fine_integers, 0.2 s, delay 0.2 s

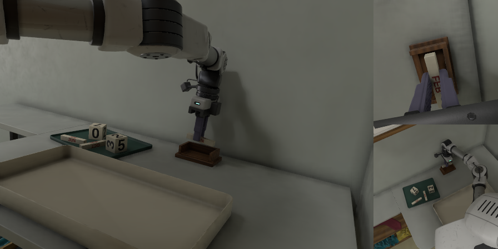R 903 -46 70, -2 8 -100, 98 17 -1, 14. Base. Camera 203 -515 299, 78 58 -23, 61 -79 10
90275,-4554,6953,-19744,-23535,-770,1403,0,0,0

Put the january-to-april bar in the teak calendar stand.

90084,-4662,5685,-19742,-23535,-767,786,-20,-15,0
